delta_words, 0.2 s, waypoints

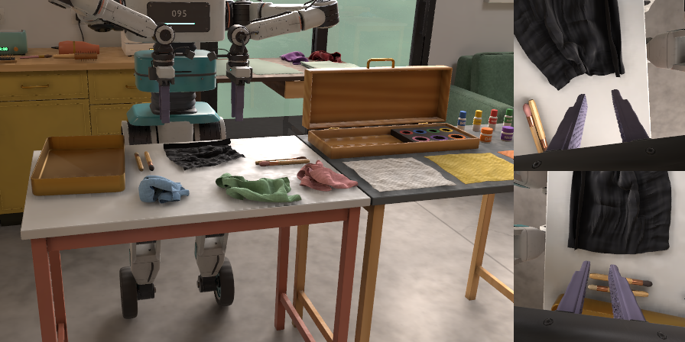R -273 493 1793, 0 100 0, 28 0 -96, 30. L -49 502 1879, 0 100 0, -28 0 96, 40. Base. Camera 618, 1 35 94, 100 -3 0

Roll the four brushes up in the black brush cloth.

R right 1 down 25 away 24 tipaway 0 close 4 L left 15 down 21 away 11 tipaway 0 close 9 B500500500
